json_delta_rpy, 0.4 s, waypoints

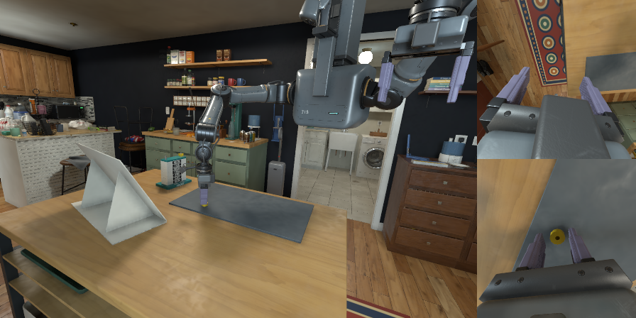R 541 -272 42, 0 -1 -100, -56 -83 1, 44. L 542 374 470, 0 0 -100, 0 -100 0, 94. Base. Camera 1086 425 432, -72 -66 -23, -68 73 5

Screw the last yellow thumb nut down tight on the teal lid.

{"right": {"position": {"x": -3.0, "y": 1.4, "z": -15.9}, "rotation": {"roll": 0.0, "pitch": 0.0, "yaw": 0.4}}, "left": {"position": {"x": -0.1, "y": 0.0, "z": 0.0}}}
